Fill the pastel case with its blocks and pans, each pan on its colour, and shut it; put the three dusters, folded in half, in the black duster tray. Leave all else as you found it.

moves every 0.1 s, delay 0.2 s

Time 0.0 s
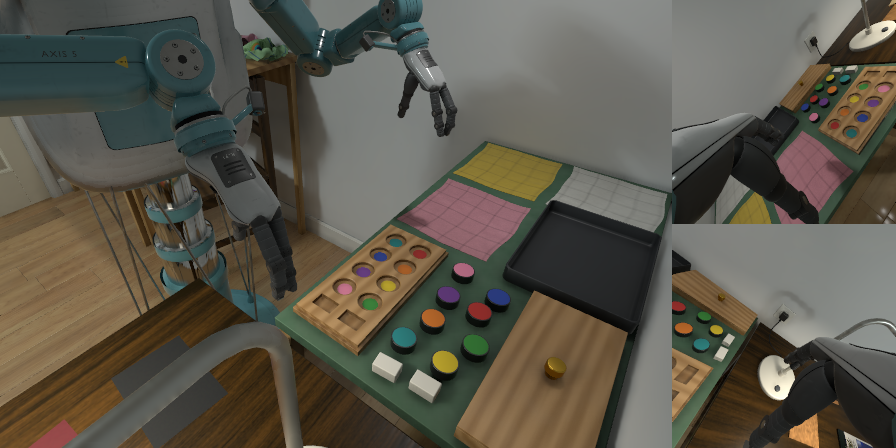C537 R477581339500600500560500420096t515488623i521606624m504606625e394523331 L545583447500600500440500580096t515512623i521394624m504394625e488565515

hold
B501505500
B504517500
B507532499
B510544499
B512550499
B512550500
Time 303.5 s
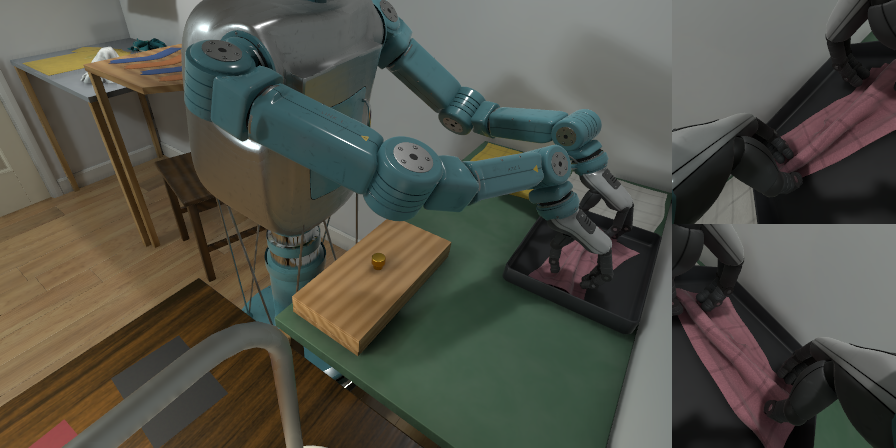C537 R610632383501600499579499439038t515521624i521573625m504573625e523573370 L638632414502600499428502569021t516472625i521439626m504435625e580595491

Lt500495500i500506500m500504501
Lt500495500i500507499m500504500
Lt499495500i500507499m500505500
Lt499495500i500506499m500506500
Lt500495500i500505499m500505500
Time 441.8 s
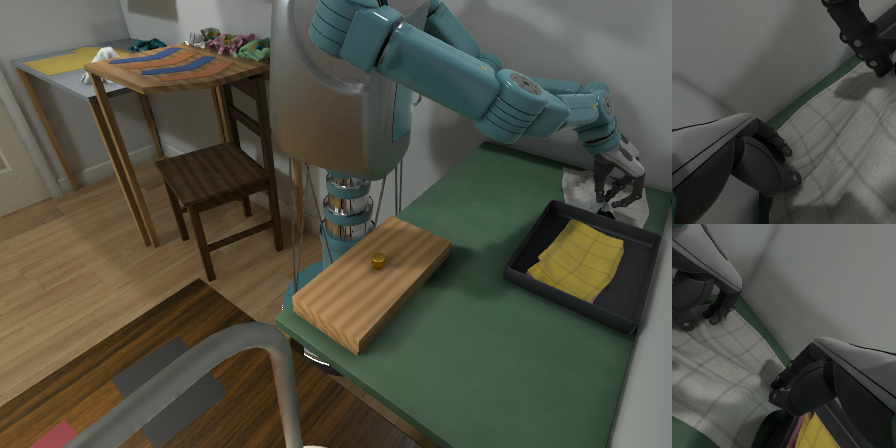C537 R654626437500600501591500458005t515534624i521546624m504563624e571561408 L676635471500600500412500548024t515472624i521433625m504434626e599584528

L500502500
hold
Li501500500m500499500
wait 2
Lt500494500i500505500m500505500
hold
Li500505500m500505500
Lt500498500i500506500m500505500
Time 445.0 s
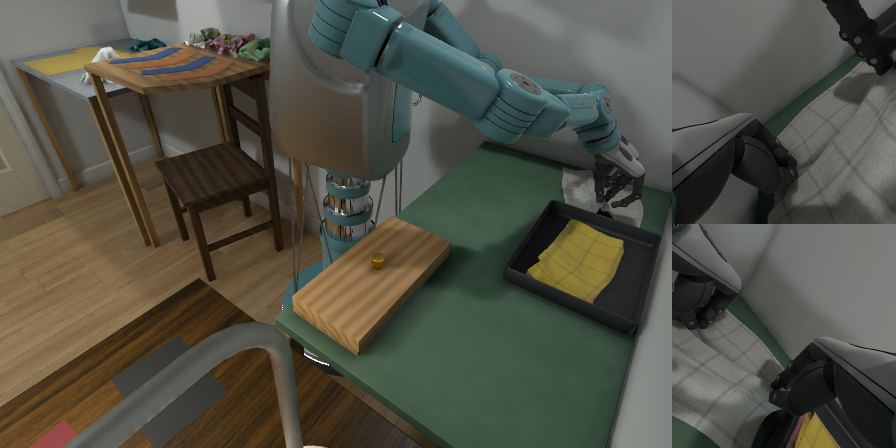C537 R654626437500600501591500458005t515534624i521546624m504563624e571561408 L677635471500600500412500548000t513466624i520453624m504453625e599584528

hold
L500501500
R500500500 L500500500
R499499500 L500498500
L501495499
R499498500 L501492499
R499498501 L501490499
R498498501 L501490499
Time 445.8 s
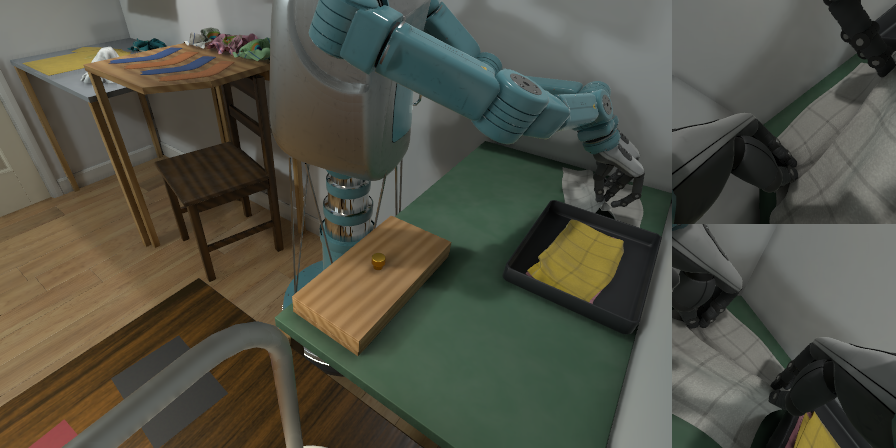C537 R654625437500600501591500458005t515534624i521546624m504563624e571561407 L677634470500600500412500548000t513466624i520453624m504453625e600584528

R498498500 L501490499
R499498499 L501490499
R499498500 L501491499
R498498501 L501491499
L501491499
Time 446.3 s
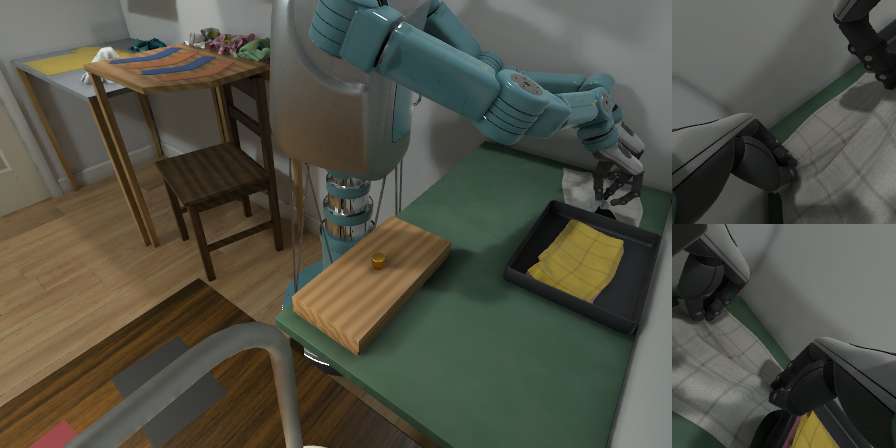C537 R653624437500600501591500458005t515534624i521546624m504563624e571561406 L677628470500600500412500548000t513466624i520453624m504453625e601583529

R499499500 L500491499
R499499500 L500493499
R499499500 L500495500
R499499500 L500497500
hold
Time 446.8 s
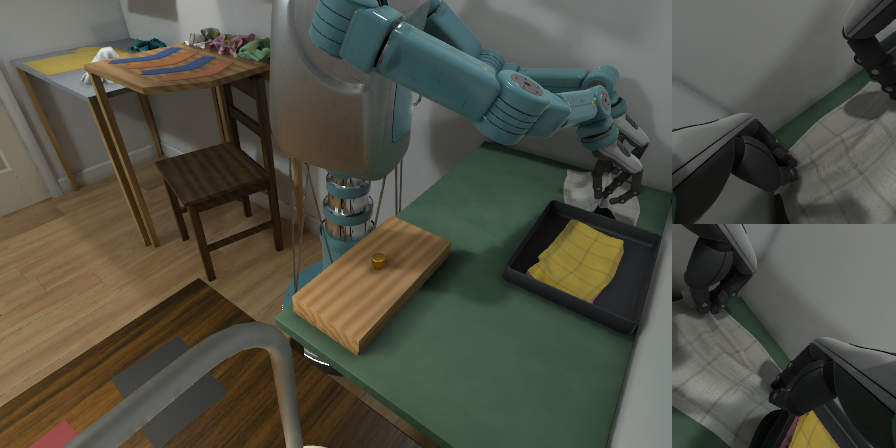C537 R652624437500600501591500458005t515534624i521546624m504563624e570561406 L677624469500600500412500548000t513466624i520453624m504453625e601582529

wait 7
R500499501 L500499500
R500497500 L501497499
R500493500499500500500 L501493499
R499491499499500499500 L500490499500500499500
R498488499499500499500 L500487499499499499500
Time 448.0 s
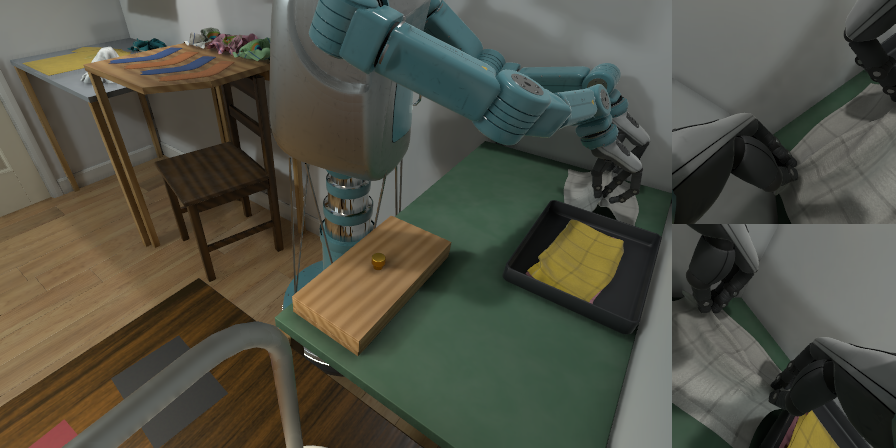C537 R652623437500600501591500458005t515534624i521546624m504563624e571560405 L677623469500600500412500548000t513466624i520453624m504453625e602582528

R498486498499500499500 L501486498499499499500
R499485499499499499500 L501484498499499499500e505495504
R499484499499499499500 L500484498499499499500e507493508
R499484499499500499500 L501484498499499498500e506494506
R498485498498500499500 L501484498
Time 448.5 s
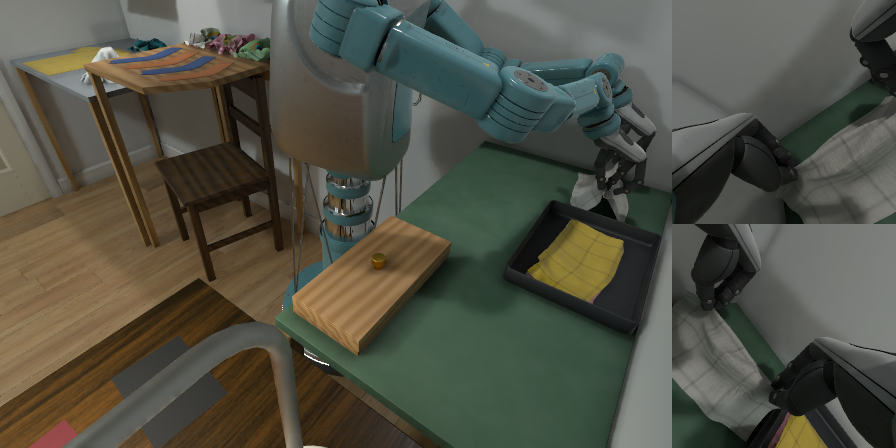C537 R651616437502600499591497459005t515534624i521546624m504563624e570557402 L678616468502600498412502547000t513466624i520453624m504453625e604580530

R498485498498500499500 L500484497499499499500
R498484498499500499500 L499484497498499499500
R498485497499500498500 L499485497498500498500
R498485496498500498500 L499485497499500498500
R498484496498500498500e500490493 L498485496499500498500
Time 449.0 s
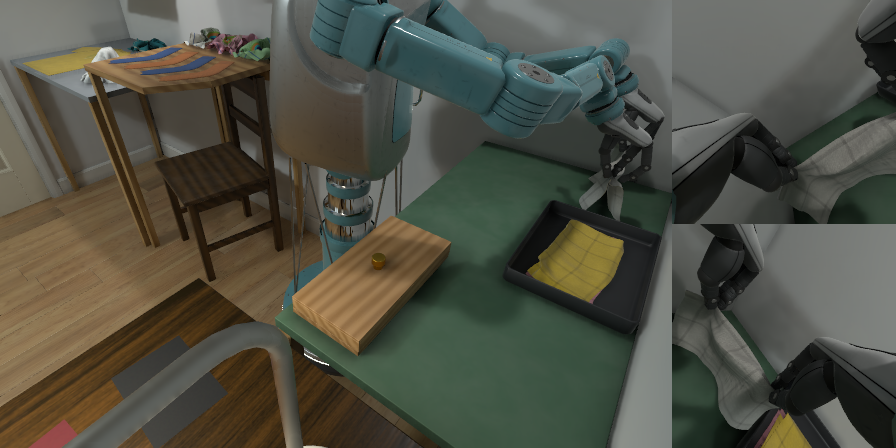C537 R650607436505600496591494459005t515534624i521546624m504563624e570554398 L678607467504600496411506545000t513466624i520453624m504453625e605578531

R498484497498500498500 L498484495498500498500
R497485496498500498500 L498484495498500498500
R498486496 L498485495498500498500
R498488497499500499500 L498487496499500498500
R498490497498500499500 L499490497499500499500
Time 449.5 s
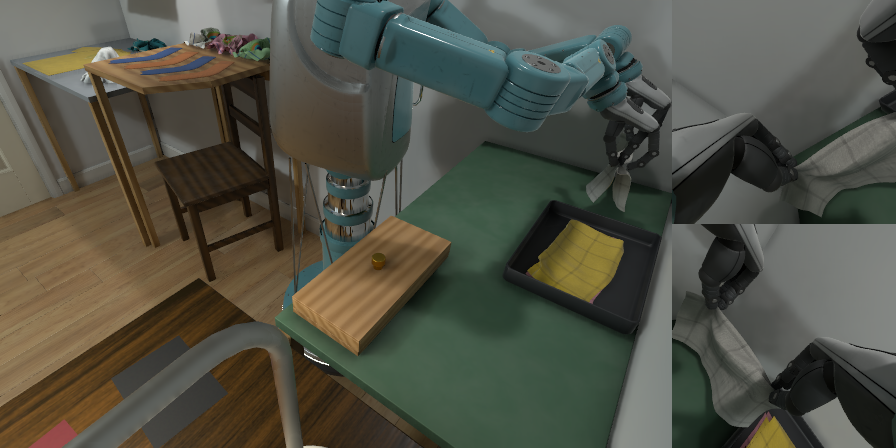C537 R649599434509599492591489460005t515534624i521546624m504563624e570550395 L677599464508599493411511545000t513466624i520453624m504453625e606577530

R499492498499500499500 L499493498499500499500
R500495499500500499500 L499496499
hold
hold
R500500500
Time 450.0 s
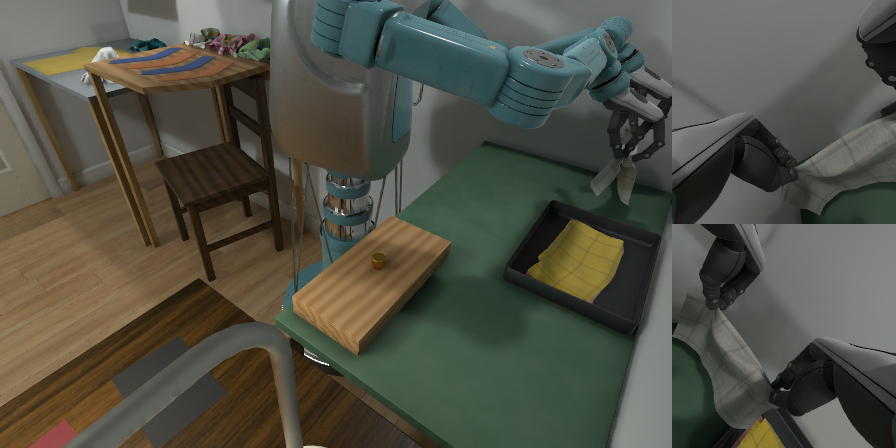C537 R649595432511599491591487460005t515535624i521546624m504563624e570549394 L676595463510599491412513545000t513466624i520453624m504453625e606577530

hold
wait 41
R499500499 L500499499
R498500497 L499499497
R497500495499500499500 L497500495500500499500
R495500492 L495500493
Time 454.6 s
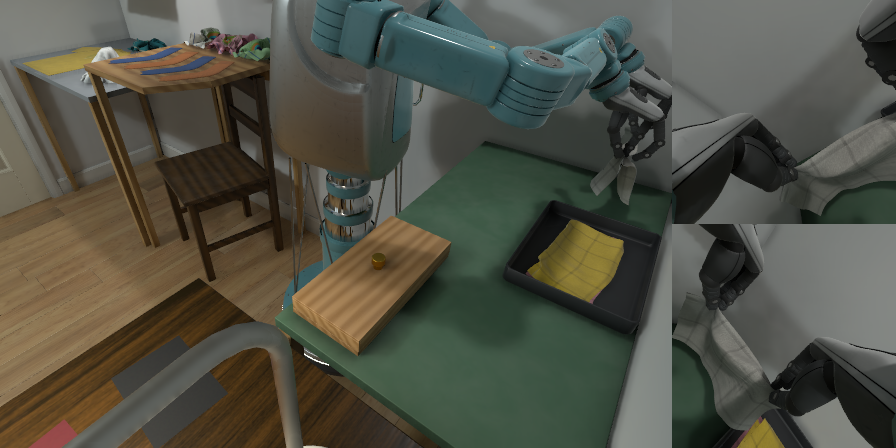C537 R649595432510599491591487460005t515535624i521546624m504563624e569549393 L676595463510599491412513545000t513466624i520453624m504453625e606577530

R493500489 L493500490499501499500
R492500487500501499500 L492499487499501499500e500499499
R491499485499501499500 L490500485499501499500e502497501
R490499483499501499500 L489499484499501498500e502498499
R489499482499501498500e489497482 L488500482499501498500e501498497
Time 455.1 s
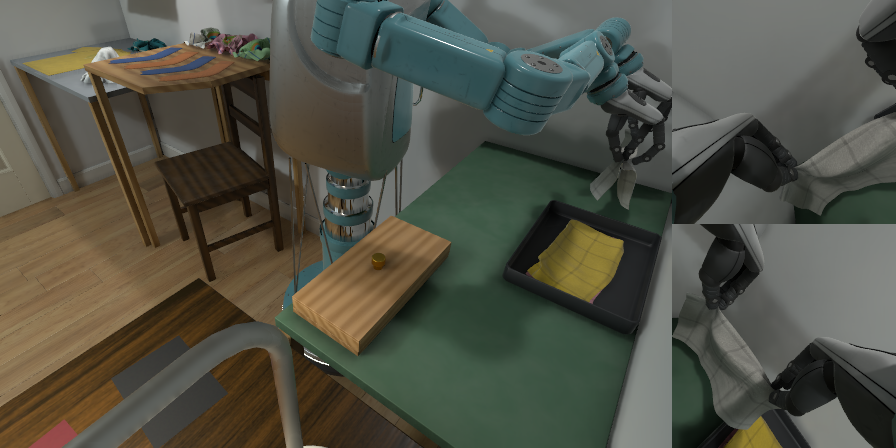C537 R645595427512599490590485459005t515535624i521546624m504563624e566549387 L673594458512599490412515546000t513466624i520453624m504454625e606577529

R488500481499501498500 L488499481499501499500e502497497
R488499481 L488499482498501499500e501498495
R488500481498501499500 L488499482498501498500
R488500481 L488499482499501498500
R488501481499501499500 L488500482499502498500
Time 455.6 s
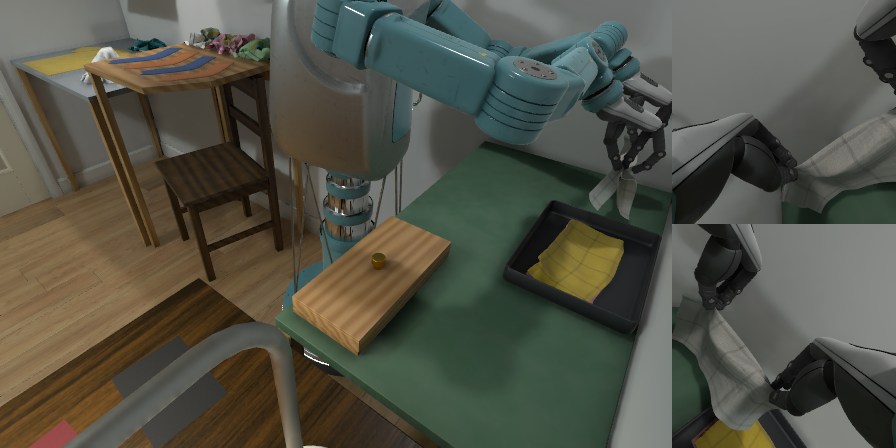C537 R639594417515598488589481458005t515535624i521546624m504563624e559548378 L666594448515598488414519547000t513466624i520453624m504454625e606576526

R489500481499501498500 L489500481
R489500481498501497500 L489500481498501498500
R489500481498501497500 L489500481498501497500
R489501481497501497500e485498486 L489501481498502496500
R490501481497501496500e485498487 L489501481497502496500
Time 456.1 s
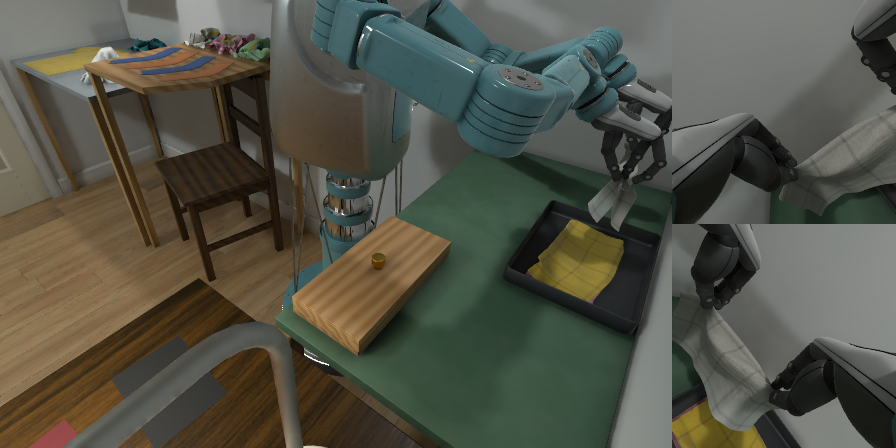C537 R633594407519597484587476458005t515535624i521546624m504562624e551549370 L660594438518597485416523548000t513466624i520453624m504454625e603578520

R491501480497501496500e484500488 L489502481497502495500
R490502480497502496500e483501488 L489501481497502495500
R490501480497502495500 L490501481497502495500
R490501481497501495500 L490502481497501496500
R490502481497501496500 L490502481497501496500
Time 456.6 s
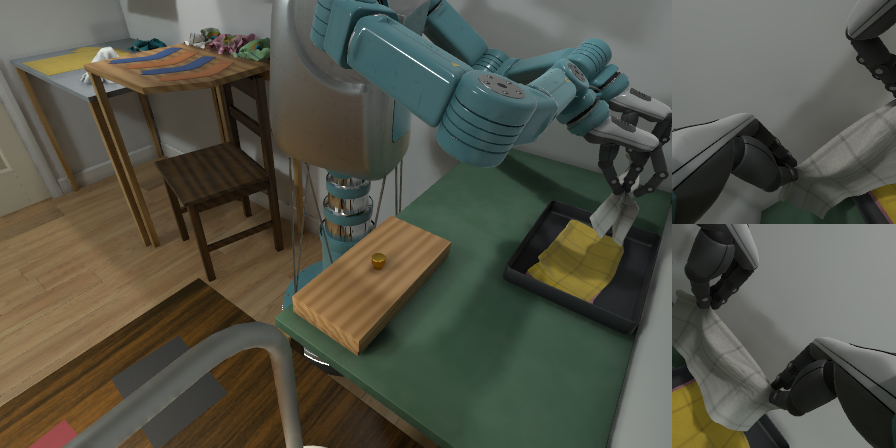C537 R628595396525594479584468457005t515535624i521546624m504562624e543549363 L655594428526594479420533550000t513466624i520453624m504454624e600580516

R490502481497501496500t502519493 L489501480497502495500
R490502480497502496500 L490502481497502495500
R491502480497502496500 L491502481497502495500e499498493
R492503480497501495500 L491502480497501496500e503494494
R493504481497501496500 L493504481497501496500e504492493
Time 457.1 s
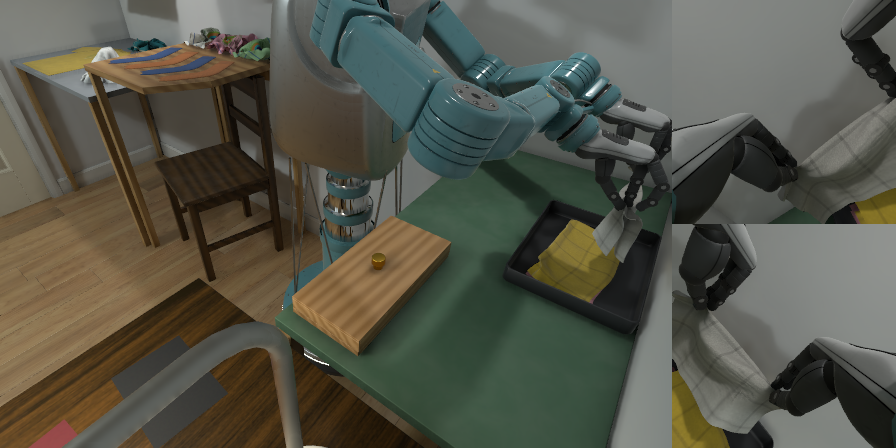C537 R622595386532591473580459457004t515535624i521546624m504562624e533550359 L649595417532591473424542550000t513466624i520453624m504454624e596581511

R494506482497501496500 L493506482497501496500e502492493
R496507483498500497500 L496507484497501497500e503492493
R497507485498500498500 L498507486498501498500e503492492
R498506488498500498500 L499506488499500498500e502493493
R499505491499500498500 L499504491499500499500e501494494
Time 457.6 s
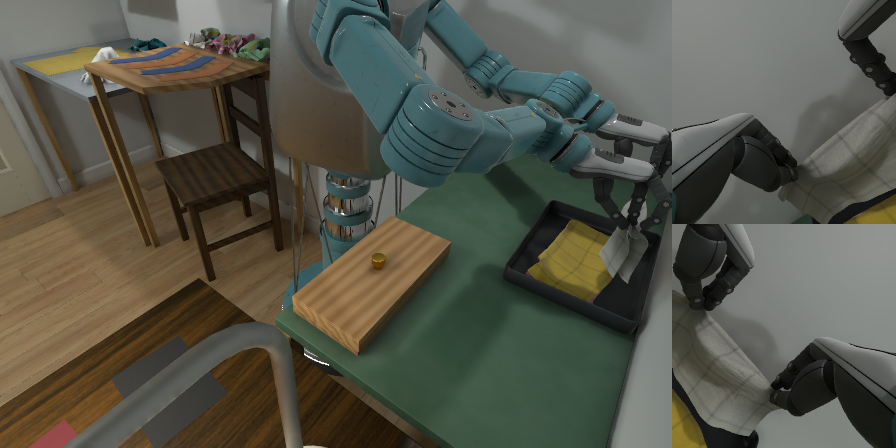C537 R619598376538587468577451459004t514535624i521546624m504562624e526551356 L646598407538587468428549549000t513466624i520453624m504454624e598577507

R500503494 L499503495499500499500e502495497
R500502497 L499502497e502496498
R500501499
L500500499
hold
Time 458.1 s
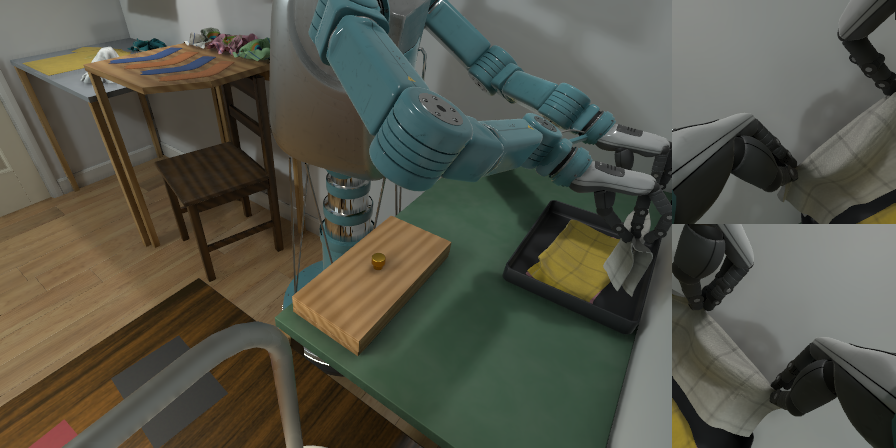C537 R619600372539586467576449459004t514535624i521546624m504562624e524551356 L646600404540586467429551548000t513466624i520453624m504454624e599574504

hold
hold
hold
hold
hold
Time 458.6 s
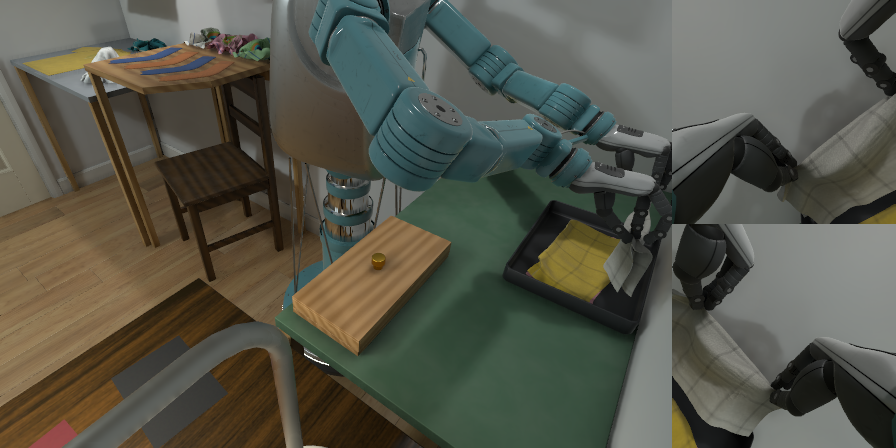C537 R619600372539586467576449459004t514535624i521546624m504562624e524551356 L646600404540586467429551548000t513466624i520453624m504454624e599574504

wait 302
R500501500 L501501500
R501503499 L501503500e503496500
R502506499 L501506499e504495500
R502509499 L503509499e503496499
R503512498 L503512498e502496498
R503514498 L503513498e502494497
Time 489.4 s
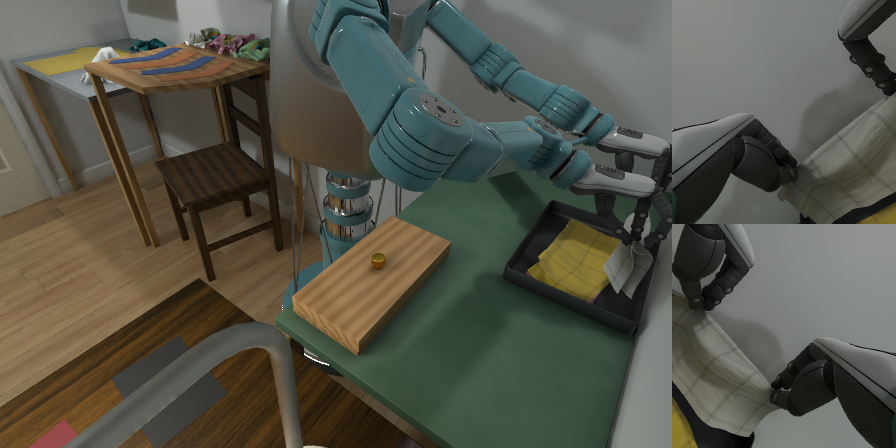C537 R620602372540586467576449459004t514535624i521546624m504562624e525552356 L646602404540586467429551548000t513466624i520453624m504454624e600573504

R502515498 L502515499e502494498
R500515500 L501515500e502495499
R498514502 L498514502e502499501
R496513504 L495512503e501501503
R494511505 L494511506e502501505
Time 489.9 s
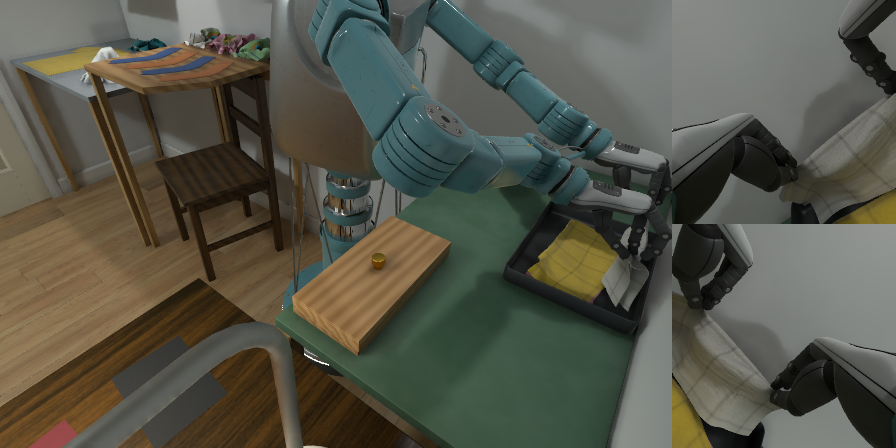C537 R620609371539586467576449459004t514535624i521546624m504562624e526556357 L647609403540586467429551548000t513466624i520453624m504454624e601571503

R492510506 L492510507e502502507
R490509508500501499500 L491509508
R489509509 L490510508
R490510509e500504502 L490510509499500500500
R491510508499500500500 L490510508e495513510
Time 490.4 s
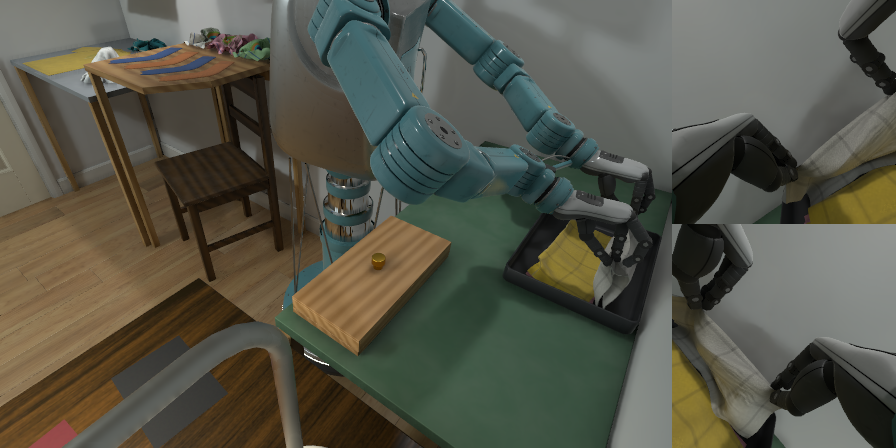C537 R616615375540585467575449459004t514535624i521546624m504562624e525559358 L643615406540586467429552548000t513466624i520453624m504454624e601573507

R491510508 L490510508e495513509
R490511508m500499500 L490510508500500499500e496510508
R490510508499500499500 L490510508499500499500e497508508
R490510508 L490510508
R490510508500500499500 L491511508500500499500
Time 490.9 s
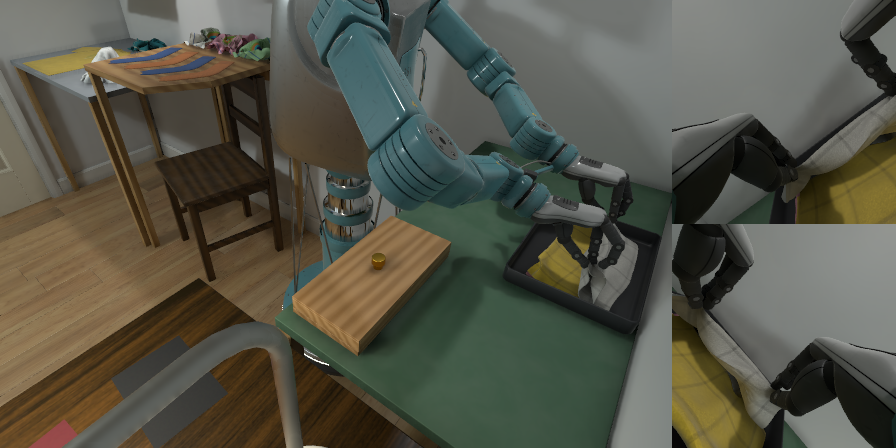C537 R611620379540585466575448459004t514535624i521546624m504562624e525562360 L638620411540585466430553548000t513466624i520453624m504454624e599578512

R490510508500500499500 L491510508500500499500
R490510508 L489510508499500499500
R491509508 L490509508
R492507507 L491508507
R493506506499500500500 L494505506
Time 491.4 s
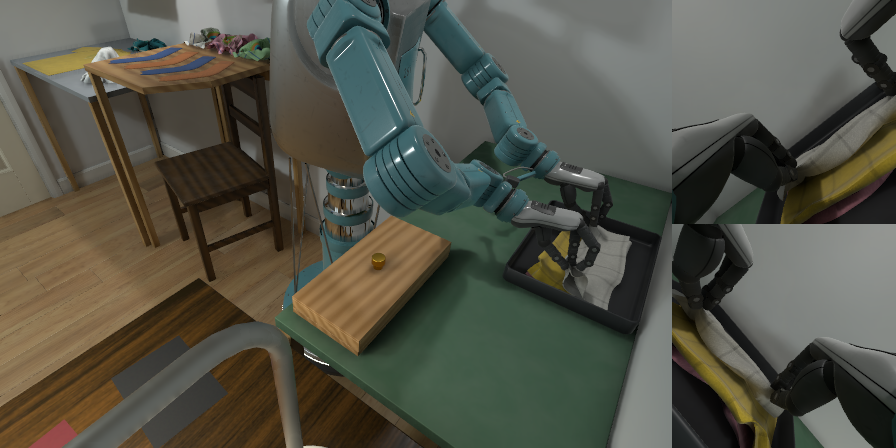C537 R606625383542584465574447460003t514536624i521546624m504562623e523566361 L633625415542584465431554547000t513466624i520453624m504454624e597583516

R495504504 L495504504
R497502502 L497502502
R498501501 L499501501
hold
hold
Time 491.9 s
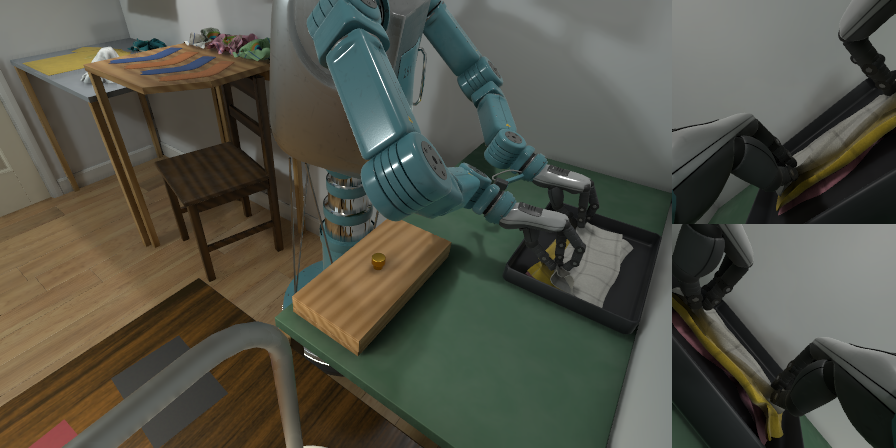C537 R603627386542584464574446460003t514536624i521546624m504562623e523568362 L630628418542584465430554547000t513466624i520453624m504454624e596584518

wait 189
Rt503513495i499494497m500501500 Lt503485495i500507497m501500499
Rt502501499i500509501m500505501 Lt502498499i501492501m500488501
Rt502490501i500520502m500508502 Lt502509500i501480502m500478501
Rt502486501i499521501 Lt502512500i500478502m500481501
Rt501486502i499519500m500505501 Li500479500m500486500
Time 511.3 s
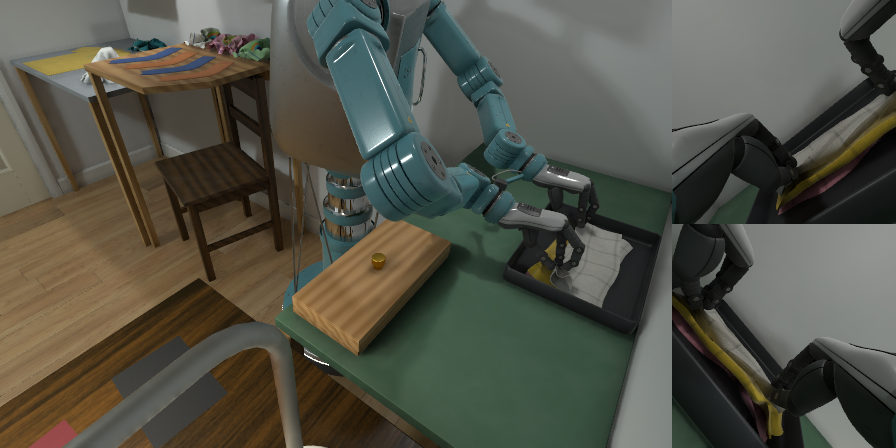C537 R603628386542584464574446460006t514537623i522550625m504564624e523568362 L630628418542584465430554547000t513465624i521452625m504448625e596584518

Rt500493500i499509499m500502500 Lt500506500i500490499
Rt500498500i500503500
hold
hold
hold
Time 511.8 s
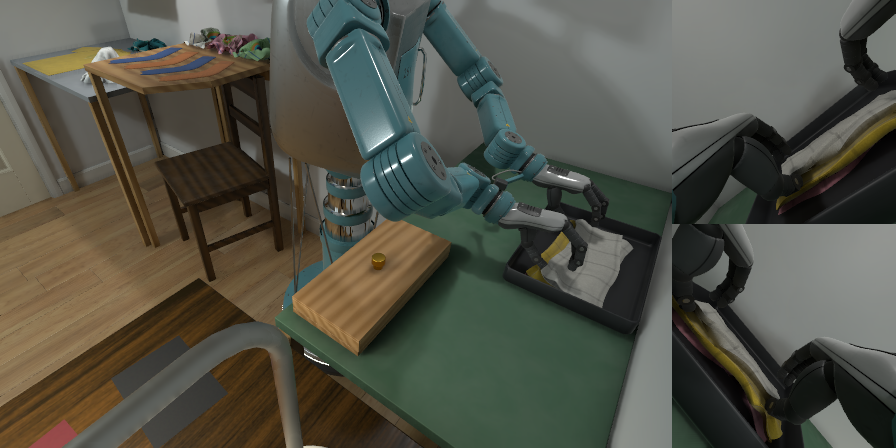C537 R603628386542584464574446460033t515523624i521571626m504570625e523568362 L630628418542584465430554547033t515477624i521429626m504430625e596584518

R500500500501500500500 Lt500499500
L500499500501500501500
R500499500502500502500 L500499500502500502500
R500498500502500503500 L499498500502500503500
R500497500503500503500 L499497500503500503500
R500497500503500504500 L499497500503500504500
R500497499503499504500 L499498499503500504500
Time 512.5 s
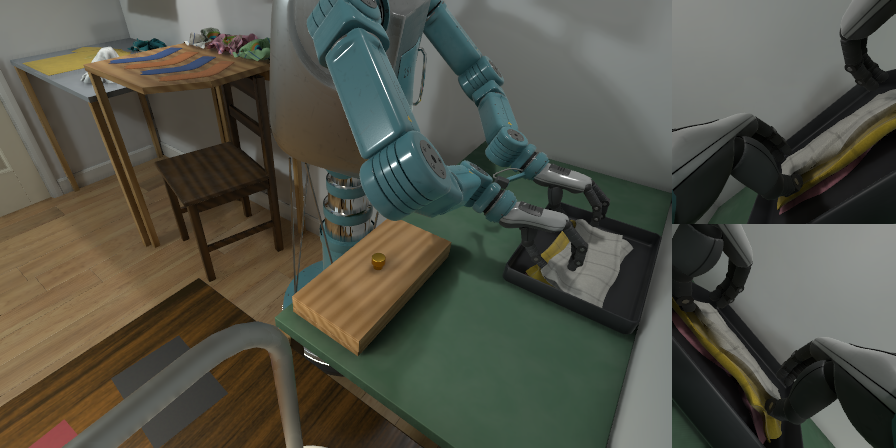C537 R603627386539586467576450459033t515523624i521571626m504570625e522566361 L630627418539586467429551548032t515477624i521429626m504430625e597583518

R500498500503499503500 L500498499503500503500
R499499500503500502500 L500498500502500502500
R500499500502500502500 L500499500501500502500e504495499
L501499500501500501500
L500500500
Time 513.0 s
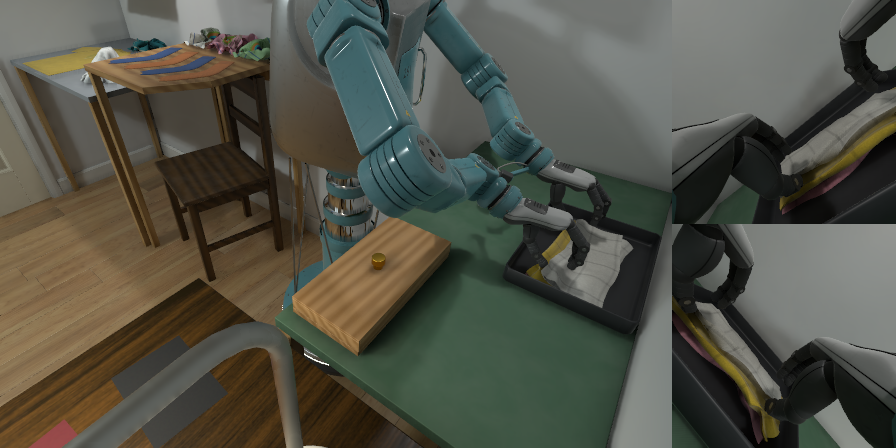C537 R603626386535590472579456456033t515523624i521571626m504570625e522564360 L629626418534589471426545551032t515476624i521429626m504430625e599581517

hold
hold
hold
R500498500500500501500 L500498500500500501500
R499496500501500501500e502494498 L500495500501500502500
R499491499502501503500 L501491500502500503500
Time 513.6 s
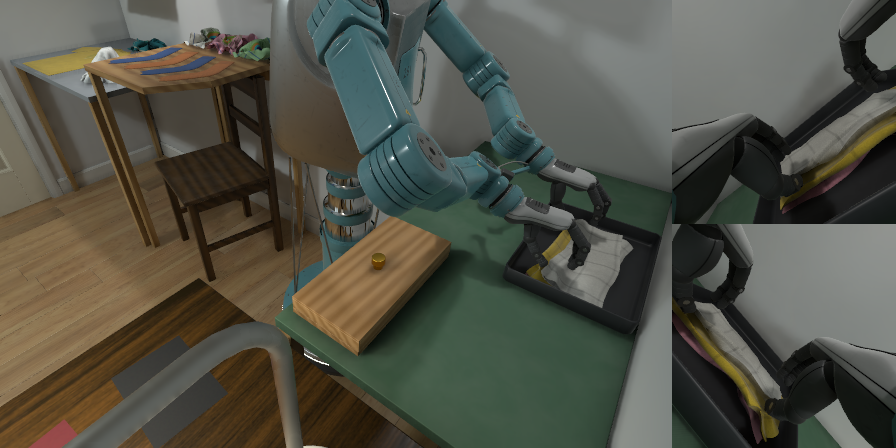C537 R603626386533590472579457457033t515523624i521571626m504570625e522564360 L629626418533590472426543551032t515476624i521429626m504430625e599581517

R499488500503501504500 L500488500503500504500
R500485500504500506500 L500485501505500505500
R499483500505500507500 L500483501506500507500
R499483501507500508500 L499484501507500508500
R498485501507500508500 L498484501507500509500
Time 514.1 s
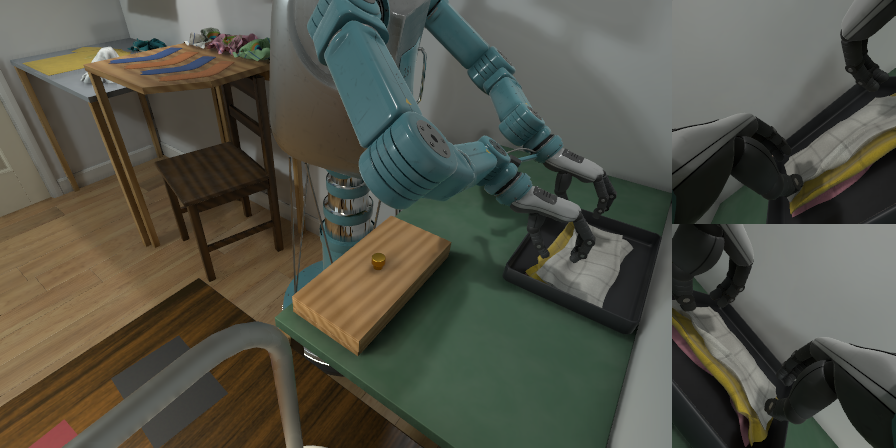C537 R602619386526594478582467454033t515523624i521571626m504570625e522558357 L629619418526594478423533554032t515476624i521429626m504430625e602576516

R498485502507500509500 L498485501507500509500
R498486501507500509500 L498486501507500509500
R499486501507500509500 L499487501508500509500
R499487501507500509500 L499487501507500508500e506484491
R499489501506500508500 L499487501506500507500
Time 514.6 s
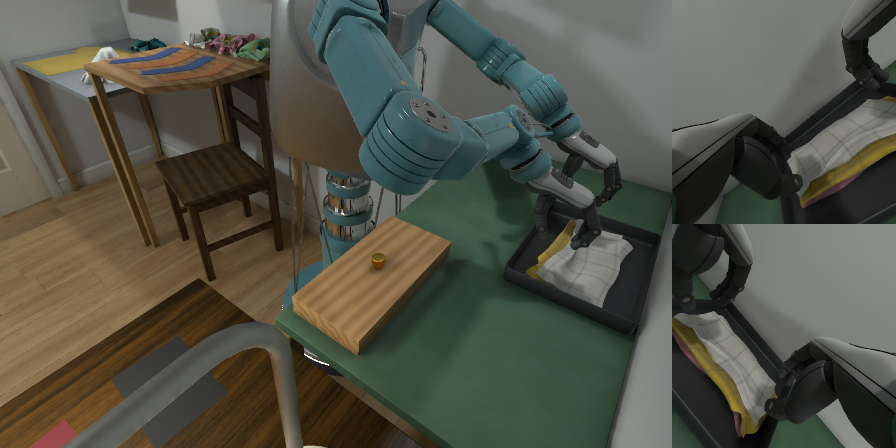C537 R600612387510599491586487450033t515523624i521570626m504570625e521551355 L628612420510599492419513557032t515476624i521429626m504430625e605570511

R499490501505500506500 L499490501505500506500
R499493501504500504500 L499494501504500505500
R500496500503501502500 L499496500502500503500
R500498500501501501500
R500499500500500501500
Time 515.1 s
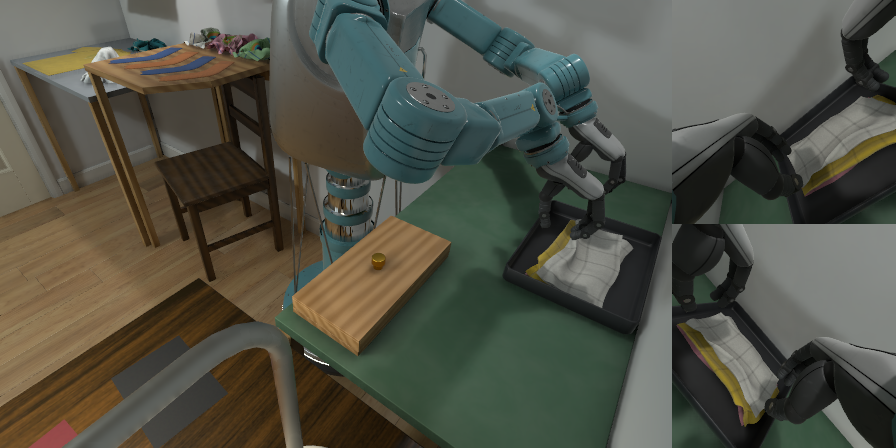C537 R600607388501600500586499450033t515523624i521571626m504570625e522547354 L627607420500600500418500557032t515476624i521429626m504430625e607564508

R500500500 L500500500
hold
hold
R499499500t500495500i500505500m500506500 L500498501t500506500i500495500m500494500
R499496501t500489500i500511500m500511500 L499496501501500500500t500512500i500489500m500489500
R498492501t500484500i500516500m500516500 L498492502t500517500i500484500m500484500
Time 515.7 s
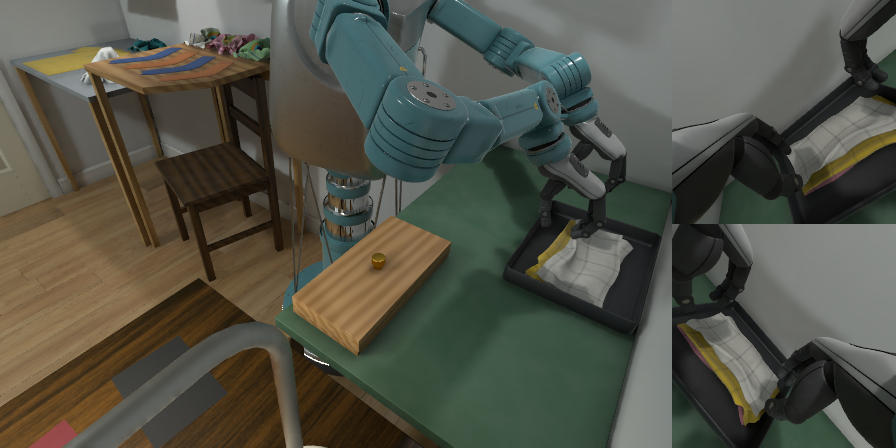C537 R599607388500600500586500450034t515522624i521571626m504571625e522547354 L626607420500600500418500557034t515477624i521428626m504428625e607564508

R497489502t500482500i500518500m500517500 L497489503501501501500t500518500i500482500m500482500
R496487502501501501500t500482500i500518500m500518500 L497487504t500519500i500482499m500482500
R497485502t500482499i500517499m500518500e501490498 L496485503t500518499i500483499m500482500
R497485502501501501500t500485499i500513499m500515500 L496485504501500501500t500514499i500487499m500486500
R496485502 L496486504i500493499
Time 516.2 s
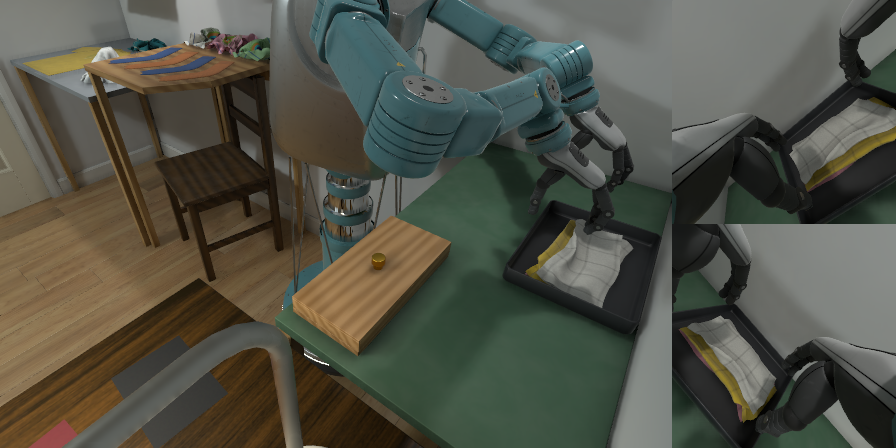C537 R598601389499600501586501449087t515497624i521598626m504598626e521544353 L625601422499600501419499558088t515504624i521401625m504402625e608562509

R496485502501500501500i500503499 L497485504501500501500
R496485502501500501500 L496485504
R496485502501501501500 L496485503501501501500
R496486502 L496485503501501501500
R497487502500501501500 L496486503
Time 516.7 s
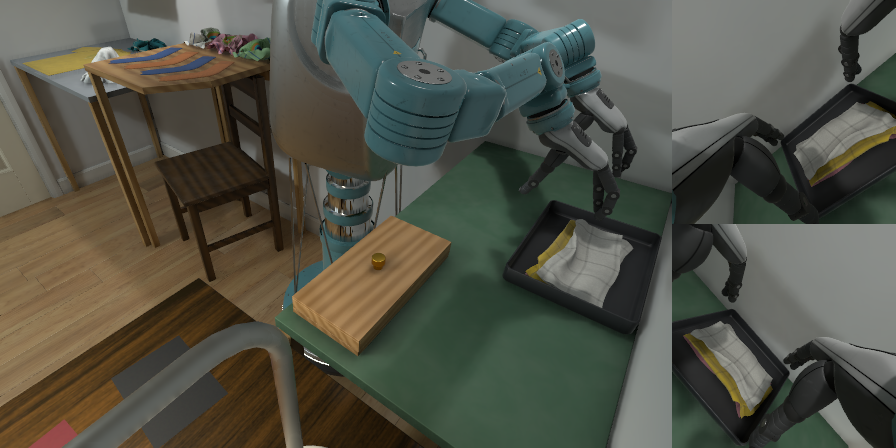C537 R596593390498600502585503448096t515488623i521604625m504606626e521541353 L623593424497600502419497559096t515512623i521395624m504394625e610560509

R497488502 L496488503501500501500e503491501
R498491501501500501500 L498491503
R499494501501500501500 L499495501
L499498500
hold
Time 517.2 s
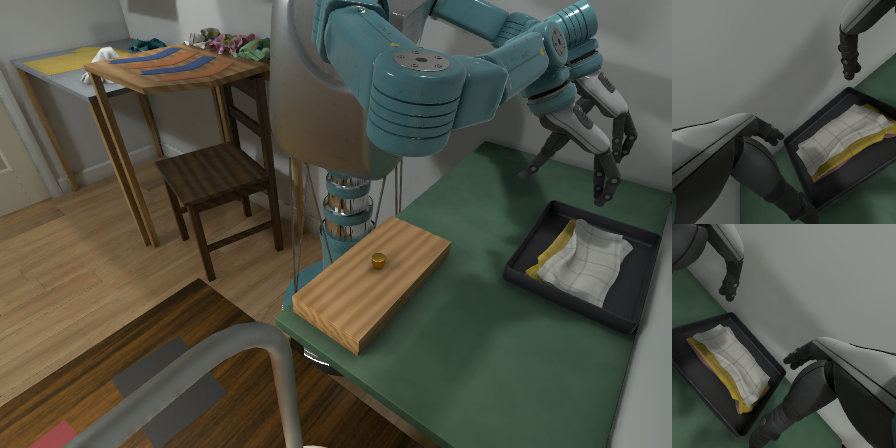C537 R594588391496600503585505447096t515488623i521604625m504607626e521539352 L621587425496600504419495559096t515512623i521395624m504394625e611556509

hold
hold
hold
hold
hold
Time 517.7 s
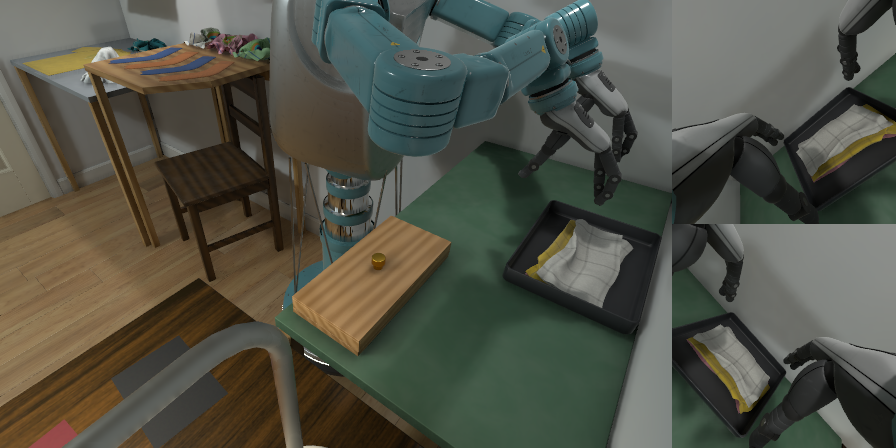C537 R594587391496600503585505447096t515488623i521604625m504607626e521539352 L621587425496600504419495559096t515512623i521395624m504394625e611556509

hold
hold
hold
hold
hold
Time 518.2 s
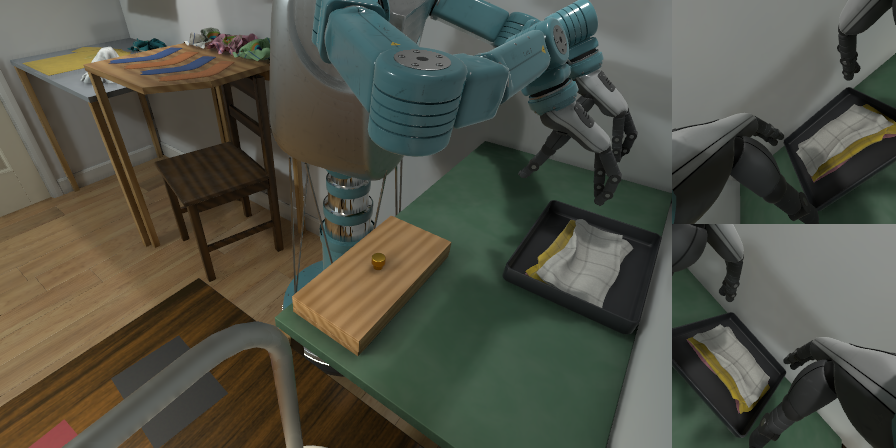C537 R594587391496600503585505447096t515488623i521604625m504607626e521539352 L621587425496600504419495559096t515512623i521395624m504394625e611556509

done
